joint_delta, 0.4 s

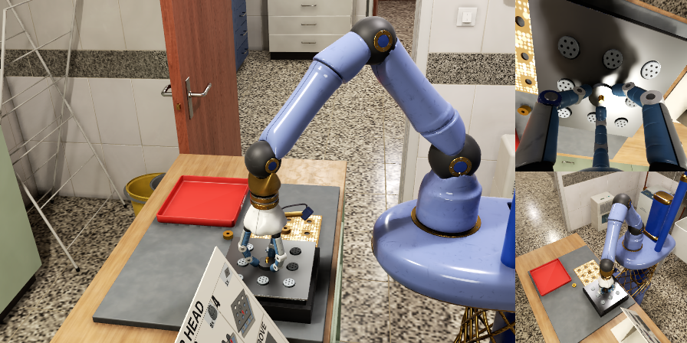R joints -6 31 25 106 -18 47 -33, 464 199 92, 1 0 -100, 27 96 1, 34, tips 0 -24 146, 23 13 146, -21 12 146. Torso joints 565. Base. Camera 287 1148 841, 17 -86 -48, -98 -17 -5

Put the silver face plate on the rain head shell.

R499502499502499497501502t500499500i501501500m499501500 B500500500
